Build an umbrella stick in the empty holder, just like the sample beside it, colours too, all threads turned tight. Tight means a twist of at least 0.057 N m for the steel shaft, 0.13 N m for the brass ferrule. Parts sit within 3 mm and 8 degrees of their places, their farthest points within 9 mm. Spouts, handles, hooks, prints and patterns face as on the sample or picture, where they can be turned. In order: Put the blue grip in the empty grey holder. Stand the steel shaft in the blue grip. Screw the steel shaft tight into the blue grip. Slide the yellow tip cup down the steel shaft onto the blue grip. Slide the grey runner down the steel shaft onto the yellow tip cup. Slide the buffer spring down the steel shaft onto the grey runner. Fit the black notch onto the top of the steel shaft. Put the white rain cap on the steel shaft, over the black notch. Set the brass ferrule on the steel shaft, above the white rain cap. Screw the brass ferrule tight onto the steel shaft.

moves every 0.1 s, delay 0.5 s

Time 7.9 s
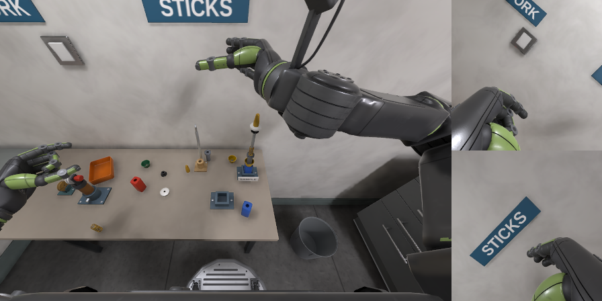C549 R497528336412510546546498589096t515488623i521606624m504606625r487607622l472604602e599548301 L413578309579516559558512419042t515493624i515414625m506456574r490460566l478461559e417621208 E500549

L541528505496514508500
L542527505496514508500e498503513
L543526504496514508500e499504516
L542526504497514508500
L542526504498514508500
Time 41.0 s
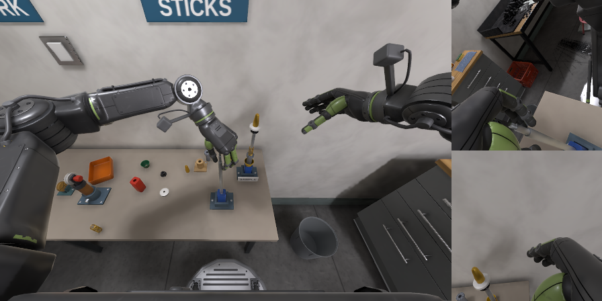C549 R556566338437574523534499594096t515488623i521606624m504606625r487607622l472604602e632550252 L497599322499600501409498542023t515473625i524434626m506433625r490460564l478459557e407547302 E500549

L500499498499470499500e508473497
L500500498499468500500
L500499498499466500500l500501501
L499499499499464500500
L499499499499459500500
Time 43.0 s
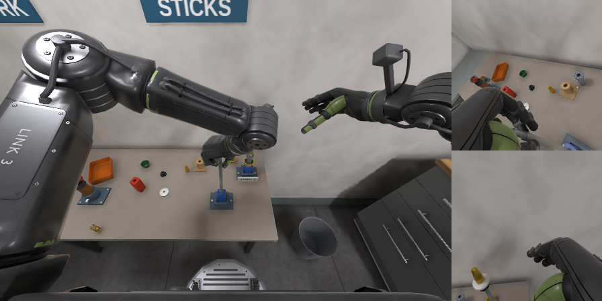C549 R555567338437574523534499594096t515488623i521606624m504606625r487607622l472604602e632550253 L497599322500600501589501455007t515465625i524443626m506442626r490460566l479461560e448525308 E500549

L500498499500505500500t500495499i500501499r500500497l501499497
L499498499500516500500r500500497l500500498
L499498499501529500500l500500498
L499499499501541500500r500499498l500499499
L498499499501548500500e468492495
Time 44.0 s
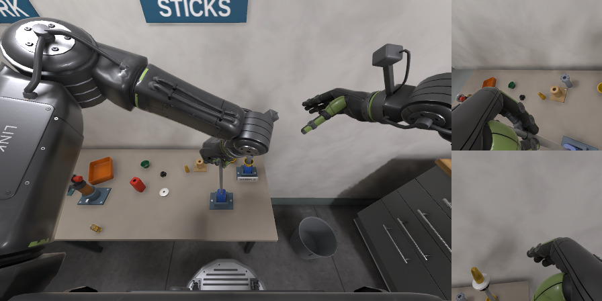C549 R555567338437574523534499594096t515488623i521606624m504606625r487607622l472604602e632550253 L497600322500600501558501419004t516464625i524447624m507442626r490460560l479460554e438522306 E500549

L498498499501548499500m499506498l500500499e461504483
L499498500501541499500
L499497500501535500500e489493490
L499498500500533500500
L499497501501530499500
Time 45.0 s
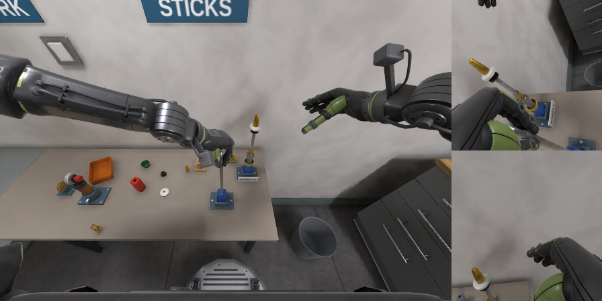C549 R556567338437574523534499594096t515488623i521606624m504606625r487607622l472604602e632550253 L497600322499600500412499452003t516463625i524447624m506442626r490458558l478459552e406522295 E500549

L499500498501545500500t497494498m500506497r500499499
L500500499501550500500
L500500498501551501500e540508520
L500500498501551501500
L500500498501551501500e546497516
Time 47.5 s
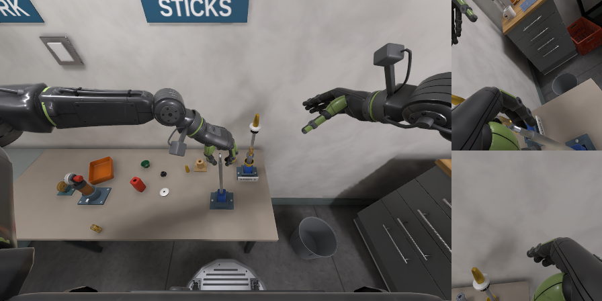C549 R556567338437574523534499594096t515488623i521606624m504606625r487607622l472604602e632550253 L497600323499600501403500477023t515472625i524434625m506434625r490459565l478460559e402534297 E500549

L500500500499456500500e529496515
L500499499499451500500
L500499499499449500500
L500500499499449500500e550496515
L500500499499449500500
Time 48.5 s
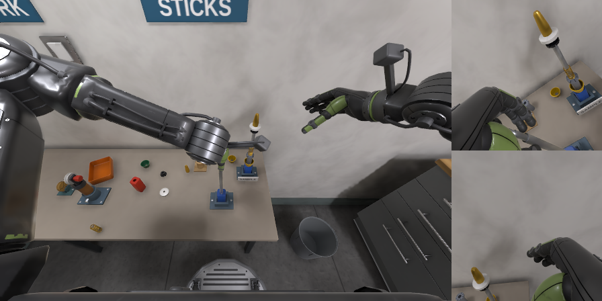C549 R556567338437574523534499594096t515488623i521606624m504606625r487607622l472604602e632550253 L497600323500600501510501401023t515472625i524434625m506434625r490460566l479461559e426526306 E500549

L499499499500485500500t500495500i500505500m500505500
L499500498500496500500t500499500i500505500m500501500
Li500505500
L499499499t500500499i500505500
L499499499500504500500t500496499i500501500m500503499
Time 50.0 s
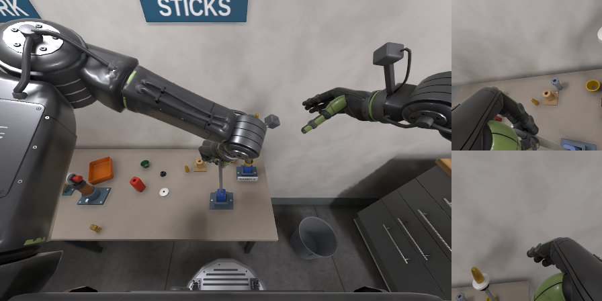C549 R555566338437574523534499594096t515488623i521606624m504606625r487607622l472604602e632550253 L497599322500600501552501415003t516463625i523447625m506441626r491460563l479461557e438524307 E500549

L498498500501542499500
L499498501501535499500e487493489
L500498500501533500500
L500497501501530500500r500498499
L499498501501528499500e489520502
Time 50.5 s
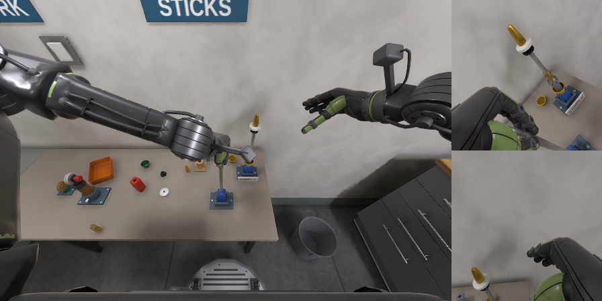C549 R556567338437574523534499594096t515488623i521606624m504606625r487607622l472604602e632550253 L497600322499600501451500413003t516463625i523447625m507442626r491460559l479460553e410525299 E500549

L498499501501528499500e486541507
L497500500501531500500e488553509
L497500499501536501500e499557512
L498501498501541501500e512546514
L499500499501545501500
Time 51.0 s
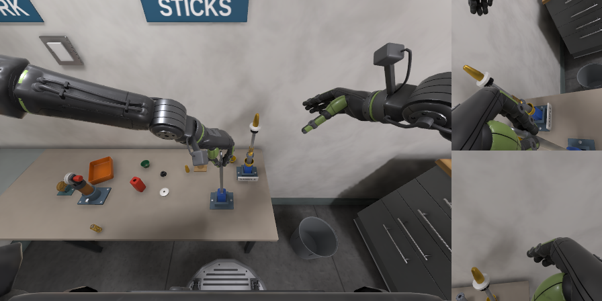C549 R556567338437574523534499594096t515488623i521606624m504606625r487607622l472604602e632550253 L497600322499600501408500460003t516463625i523447625m507441626r490458557l479459552e404525296 E500549

L500499498501549501500
L501500498501551500500
L500500498501551500500e544505518
L499500498501551501500e546496516
L499500499501549501500t499496499m500504499e546492512
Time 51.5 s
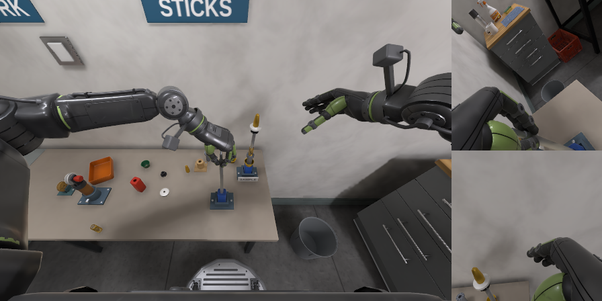C549 R556566338437574523534499594096t515488623i521606624m504606625r487607622l472604602e633550252 L497600322500600501404499527003t516463624i523447625m507442626r490457557l479459552e407549302 E500549

L499500499501542501500t500499500m500501500
L499500499501529501500t500501500i500499500m500499500
L498500499501503501500t500503500i500496500m500497500
L498500500501478500500t500505499i500493500m500495499e483498497
L497500500500462500500t499510499i501486500m500491499r500502503l500501502
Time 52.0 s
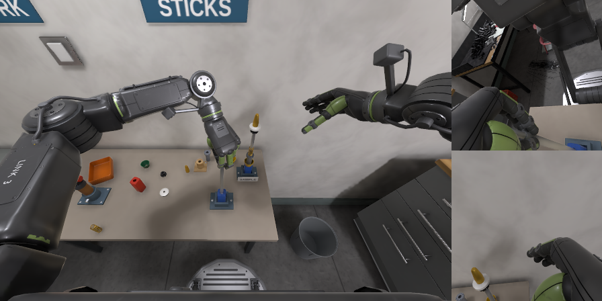C549 R556567338437574523534499594096t515488623i521606624m504606625r487607622l472604602e632550252 L497600322501600500465500594003t516463624i523447625m507442626r490457557l479459552e429552311 E500549

L498499499500453500500t499507500i501490501m500494500r500503504l501503503
L499499499500450500500m500498500r500502506l500502505e457497486
L499498500500449499500r500500505
L499497499500449499500l500500503e461490482
L499497499500450499500r500500502
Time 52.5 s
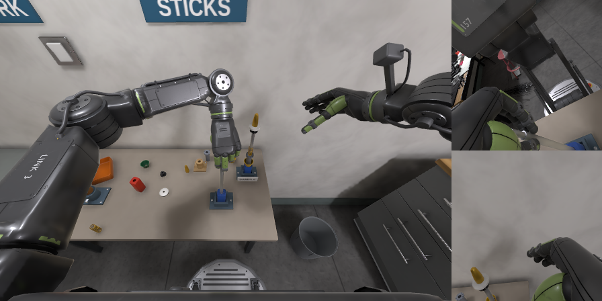C549 R555567338437574523534499594096t515488623i521606624m504606625r487607622l472604602e631550253 L497600322500600501482499598009t516466625i523444625m507438626r490457557l479459552e430551311 E500549

L500498499500456498500r500500502l500500502e476477484
L500498499500461498500
L500497499500464499500e493470490
L500498498499467499500
L500498498499469499500e504475496
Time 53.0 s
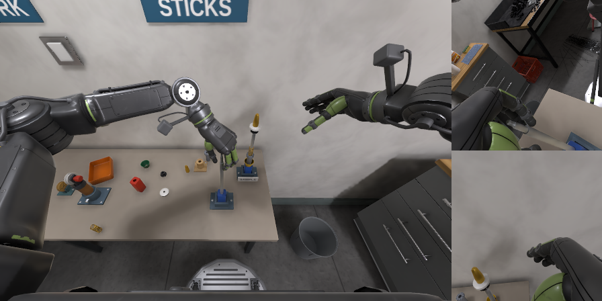C549 R556567338437574523534499594096t515488623i521606624m504606625r487607622l472604602e632550252 L497600322499600501407498536023t515473625i524434626m507434626r490459564l479461558e405547301 E500549

L500499498499469500500
L499500498499467500500e511488503
L499500498499465499500
L500499499500461499500
L500499499499455500500e531495515
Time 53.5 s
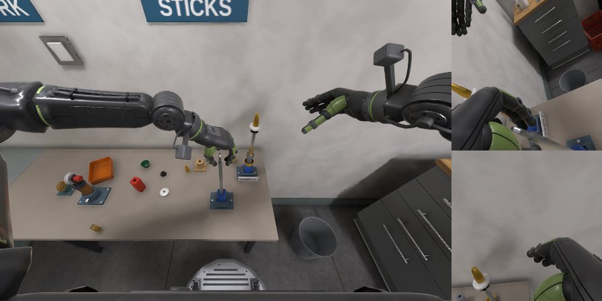C549 R556567338437574523534499594096t515488623i521606624m504606625r487607622l472604602e632550253 L497600322500600501406500466023t515473625i524434626m507434626r490460566l478461559e402532297 E500549

L500499499499451500500
L500499499499450500500
L500500499499449500500e551497515
L499501499499448500500
L499500498499448500500t500494500i500506500m500506500e547502509
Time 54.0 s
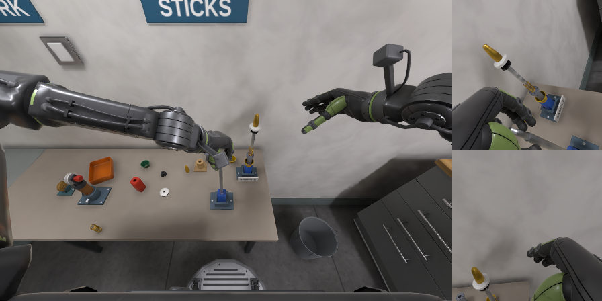C549 R556567338437574523534499594096t515488623i521606624m504606625r487607622l472604602e632550253 L497600322500600501441501419023t515473625i524434626m507434626r490460566l478461559e408530299 E500549

L499500498498449500500
L499499498498452500500i500506500m500506500e536499502
L499500498499460500500t500495500i500507500m500506500e529495499
L499499499500472501500t500495500i500506500m500506500e519494498
L499499499500486500500t500495500i500507500m500506500
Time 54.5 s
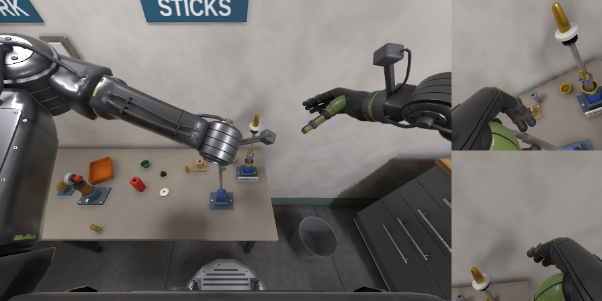C549 R556567338437574523534499594096t515488623i521606624m504606625r487607622l472604602e632550253 L497600323501600501540501408023t515473625i524434626m507434626r490460566l478461559e436528308 E500549

Lt500498499i499502499m499502499
Lt500493497i499503498m499504497r500500499l501500499
Lt501492497i499502498m499504497r500500497l501500497
Lt501491497i500502499m500506497
L499498499500501500500t500492498i500502500r500500497
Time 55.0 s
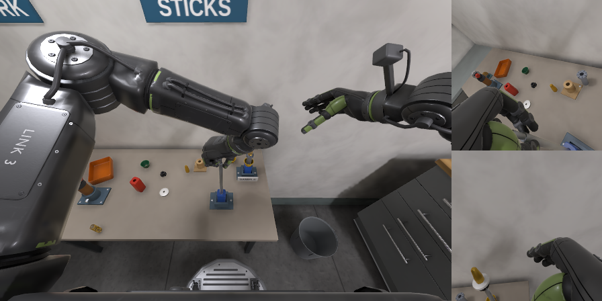C549 R555567338437574523534499594096t515488623i521606624m504606625r487607622l472604602e632550253 L497600322500600501590501457007t515466625i524445626m507442626r490460566l478461559e448527308 E500549

L499498499500511500500t500489496i499504499m500509496r500500497l501500498
L499498499500524500500t499488496l501499498
L499499499501538500500t499488496r500500497l501499498e482489496
L499499498501548500500m499509496r500500497l500500498
L499498498501553500500l500500498
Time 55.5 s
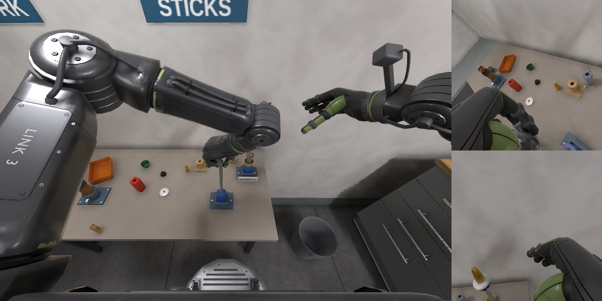C549 R555567338437574523534499594096t515488623i521606624m504606625r487607622l472604602e632550253 L497600322500600501591500457003t516464624i523449624m506442626r490460563l479461557e448527308 E500549

L498498499501554500500r500499497l500500498e455496492
L498498500501554500500
L499497499501553500500e449504486
L499498499501551499500t497489496r499499499l500499499
L499498499501550499500e459505483
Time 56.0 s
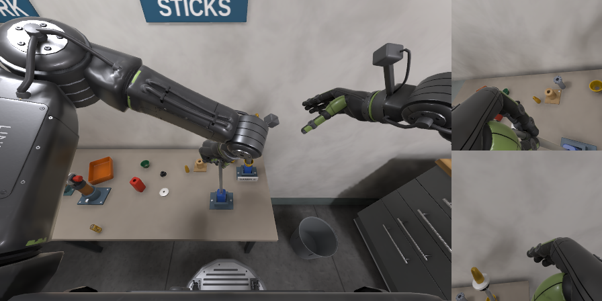C549 R555567338437574523534499594096t515488623i521606624m504606625r487607622l472604602e632550253 L497600322500600501547501412001t516463624i523450624m507442626r490460559l479460554e435523306 E500549

L499498500501545499500
L499497501501538499500t494489496r500498499l500499499
L499497501501524499500
L500498501501510499500t492490496i499504498
Lt491492497m500506497
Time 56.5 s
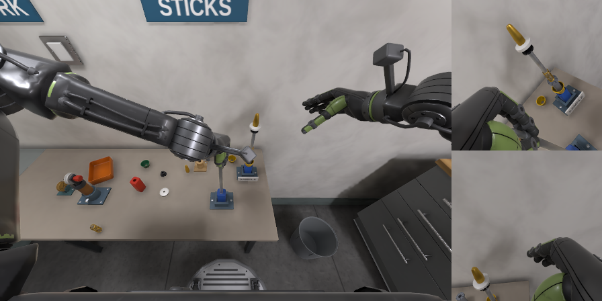C549 R556566338437574523534499594096t515488623i521606624m504606625r487607622l472604602e632550253 L497600322499600501451500413000t518462624i523450624m506443625r490458557l479460552e410524299 E500549

hold
hold
Lt490491496
hold
L498499499
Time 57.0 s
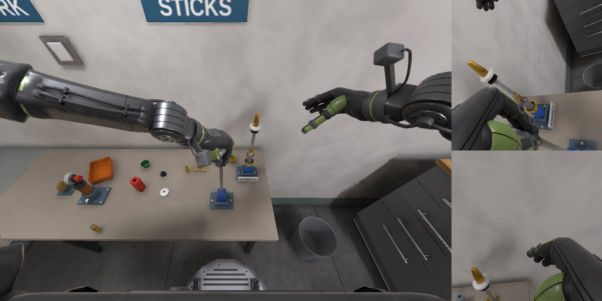C549 R556566338437574523534499594096t515488623i521606624m504606625r487607622l472604602e632550252 L497600322500600501416501446000t520461623i523449624m506445625r490457556l478458551e406524296 E500549

hold
L498498498
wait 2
Lt493494498i500502499m500504498
Lt498498500i500501500m500501500
Lt500501500i500499500m500499500
L499499499t500503500i500497500m500496500
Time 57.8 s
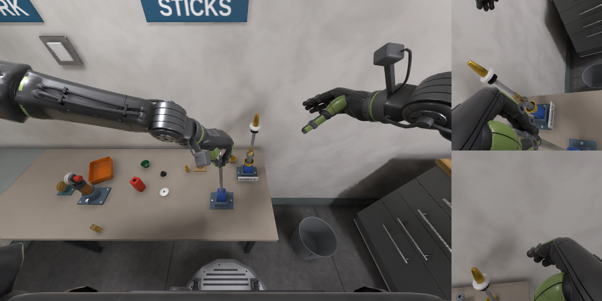C549 R556566338437574523534499594096t515488623i521606624m504606625r487607622l472604602e632550253 L497600322500600501416501445000t520461624i523449624m506444625r490457556l478458551e405524296 E500549

Lt499505499i500493500m500494499
Lt497512500i500487501m500490499r500501502l500501501
Lt496509501i500488501m500492500r500502506l500502505
Lt496506501m501496500r500502504l500501504
Lr500502506l501501506
Li501498500r500501505
L499499499500498500500t499504500i501495500m500496500r500501505l501501504
L499500498499489500500r500500502l500500502e505497502
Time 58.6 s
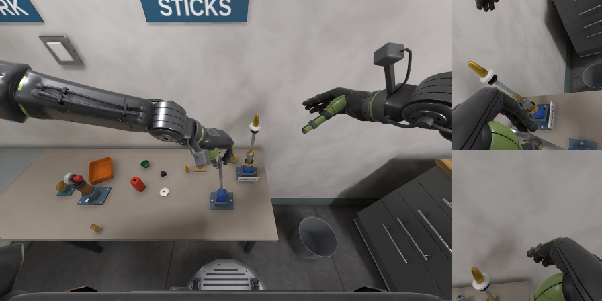C549 R556566338437574523534499594096t515488623i521606624m504606625r487607622l472604602e632550253 L497600322500600501416501446020t518472624i523438625m506434625r490458558l478460552e405524296 E500549

L499500498499478500500r500500501
L499499498499468500500r500500501l500500501
L500499498499462500500
L500500499500460500500e531496514
L500500499500461500500
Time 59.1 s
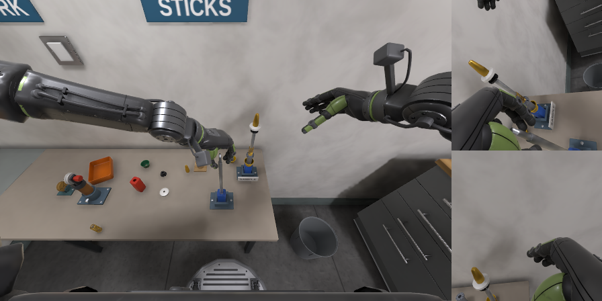C549 R556567338437574523534499594096t515488623i521606624m504606625r487607622l472604602e632550253 L497600322500600501420500440029t515475624i524431625m506431625r490460565l479461559e406524296 E500549

L500499499499466500500
L499498499499475500500
L499494498500487500500
L498489498500496500500e505490497
L498480499
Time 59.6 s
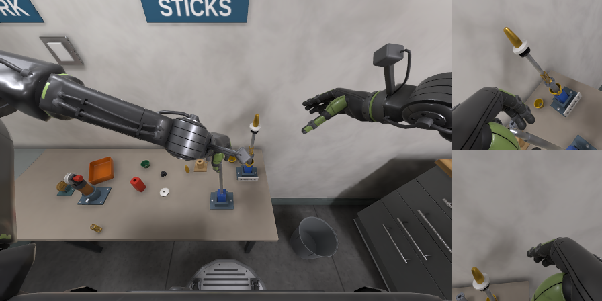C549 R556567338437574523534499594096t515488623i521606624m504606625r487607622l472604602e632550253 L497600322500600501476501403032t515477624i524430625m506429625r490460566l479461560e418523302 E500549

L499473499
L499470499
L500471499
L500478499
L499487499
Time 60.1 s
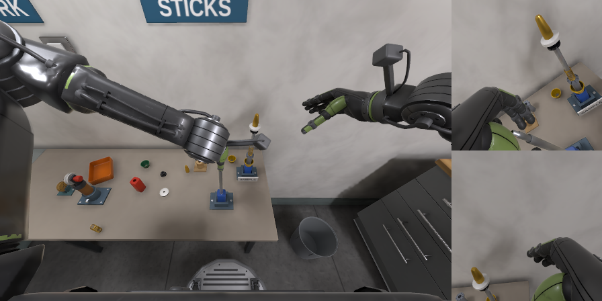C549 R555567338437574523534499594096t515488623i521606624m504606625r487607622l472604602e632550253 L497595322500600501500501400032t515477624i524430625m506429625r490460566l479461560e424519302 E500549

L498493499
hold
hold
hold
Lt500501500i500497501m500501500
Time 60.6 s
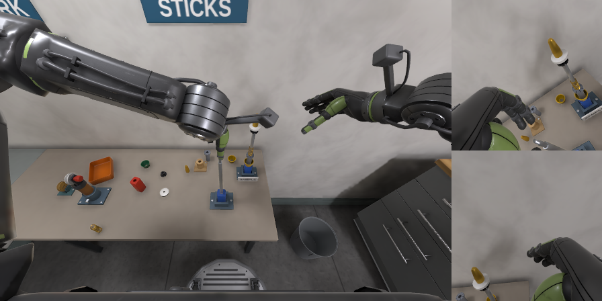C549 R556567338437574523534499594096t515488623i521606624m504606625r487607622l472604602e632550253 L497583322500600501500501400032t515477624i524430625m506429625r490460566l479461560e422514299 E500549

Lt500509502i498488503m499510494
Lt499522502i496476502m499521477
Lt500530499i493471498m499525459
Lt500526497i494477496m499516459
Li497487496m500506477
Li497495498m501502491
Lm501500495
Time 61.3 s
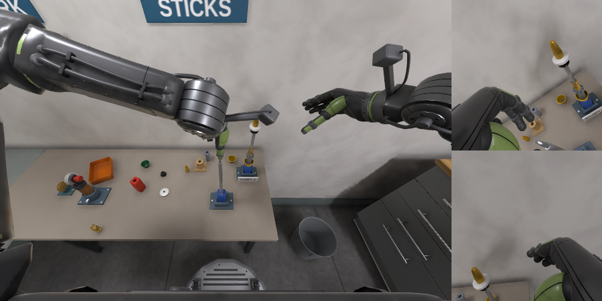C549 R556567338437574523534499594096t515488623i521606624m504606625r487607622l472604602e632550253 L497583322500600501500501400042t515486626i523418628m506440617r490460566l479461560e421514298 E500549

hold
Lt500501500
hold
L498500499t500489501i500512502
L494503500500501499500t500487502i500518502
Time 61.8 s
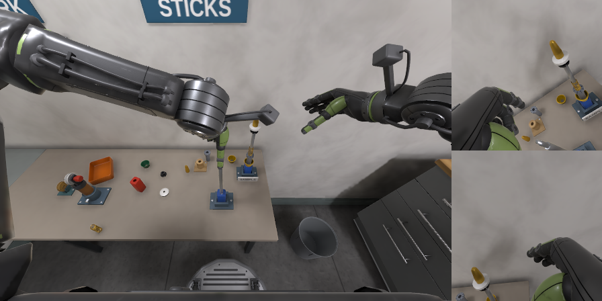C549 R556567338437574523534499594096t515488623i521606624m504606625r487607622l472604602e632550253 L497583322500600501500501400070t515512623i516395624m506457577r490460566l479461560e421514298 E500549

L488508502500502498500t500486501i499517501
L482516506500503496500i499512500e477513497
L478523511500504494500i500505500
L479530517500505493500i500503500
L483534524500506493500t500498498
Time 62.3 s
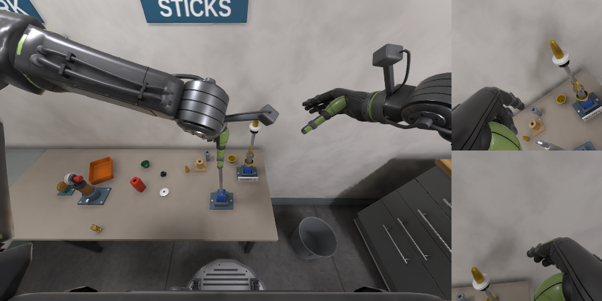C549 R556567338437574523534499594096t515488623i521606624m504606625r487607622l472604602e632550253 L496583323500600501499501400060t515505624i515405625m506456574r490460566l479461560e420514298 E500549

L491536530500506493500t500502500i500502500
L500536533499505493500t500496500i500506500m500500499r500500499l500500499e494530506
L507535534499505493500t500496500i501500500m500501500r499500500l501500500e505527510
L511534535500505493500t500497500i500499500m500500501r499500500e510526512
L513533536500505493500t500497500i500497500m500500501r500500501
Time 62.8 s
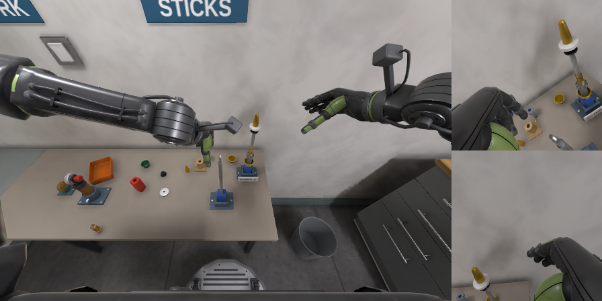C549 R556567338437574523534499594096t515488623i521606624m504606625r487607622l472604602e632550253 L487597331511599499491500400045t515496624i515416625m506456574r490460566l479461560e405528297 E500549

L514532535500505494500i500502500m500499500r501500500
L514533535500504494500t501493500i501508500m500500497r500500498l500500498
L514534535499504494500t500499500i500502500m500500499r500500499l500500499
L512536533499504493500t500499500i500497500l500500501e529524512
L510536532499504493500m500500502r500500501l500500501e533522511
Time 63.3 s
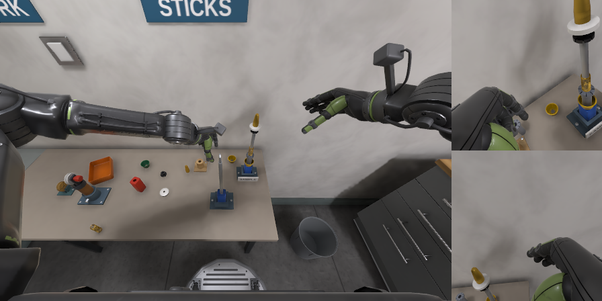C549 R556567338437574523534499594096t515488623i521606624m504606625r487607622l472604602e632550252 L492617350523597495480499402040t515493625i515417625m506457575r490460566l479461560e407543302 E500549

L506532528500504494500m500500501e529528508
L503528524500503495500e518543500
L500529521500503495500e515556494
L497530519499503495500
L495527515499503496500
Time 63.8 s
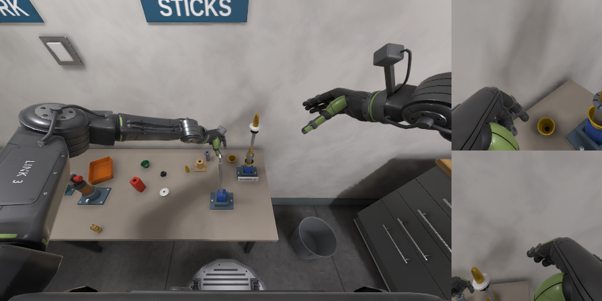C549 R556567338437574523534499594096t515488623i521606624m504606625r487607622l472604602e632550252 L499638368533594488472498404037t515489625i515418625m506456574r490460565l479461560e422556309 E500549

L496520509500502497500
L498512504500501498500
L499504500
hold
hold
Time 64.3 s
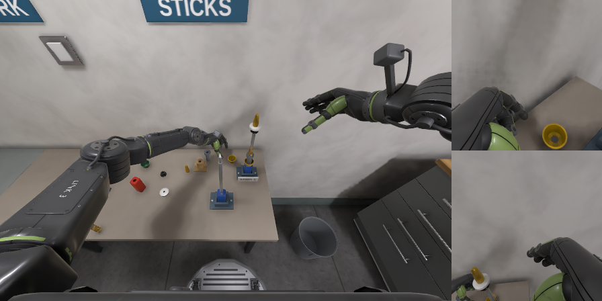C549 R556567338437574523534499594096t515488623i521606624m504606625r487607622l472604602e632550252 L500653379541590483464499407037t515489625i515417625m506456574r490460566l479461560e432582305 E500549

hold
hold
hold
hold
hold
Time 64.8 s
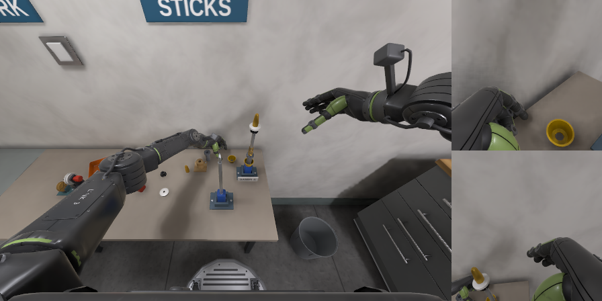C549 R556567338437574523534499594096t515488623i521606624m504606625r487607622l472604602e632550252 L500657381542589483463500407037t515489625i515417625m506456574r490460566l479461560e436586304 E500549

L500497498
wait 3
L502501497
L505503496
L509507494
L512509493500500499500t500495500i500505500
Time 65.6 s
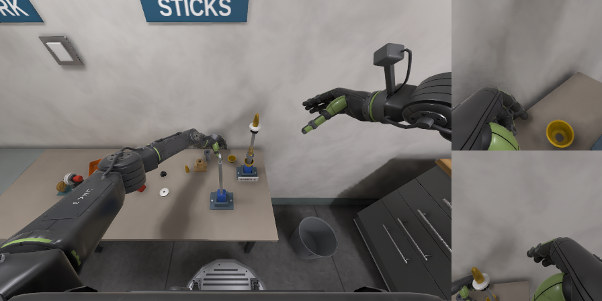C549 R556567338437574523534499594096t515488623i521606624m504606625r487607622l472604602e632550252 L500656381542589483463500407037t515489625i515417625m506456574r490460566l479461560e436586304 E500549

L513508492
L512506493i500505500
L512505494t500500499i500501500
L510504494t500496499i500505499m500500499r500500499l500500499
L507502495t500498500i500502500m501500500r500500501l501500500
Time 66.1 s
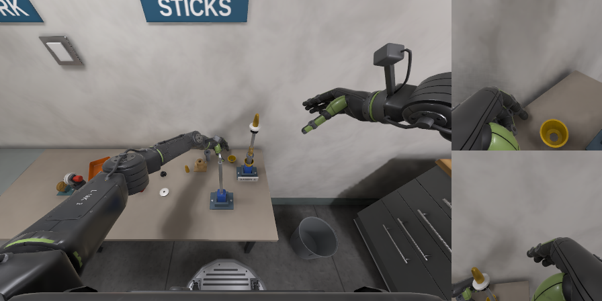C549 R556567338437574523534499594096t515488623i521606624m504606625r487607622l472604602e632550252 L504660379543589483463500407036t515489625i515418625m506456574r490460566l479461560e439588304 E500549

L505500497t500496500i500504500m500500499r500500499
L501499498t500501500i500499500m500500501r500500501l500500501
L499499498t500501500i500499500
Lt500501500
Lt500495500i500504500
